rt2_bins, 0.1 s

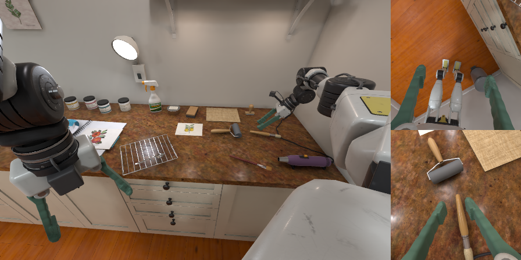R 483 -816 77, 48 29 -83, 52 -85 0, 40. L 434 -9 263, 0 0 -100, 0 -100 0, 124. Camera 167 -57 595, 60 -52 -60, -66 -75 0

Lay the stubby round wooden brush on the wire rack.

0 126 125 127 128 129 129 172 128 128 128 128 128 128 0
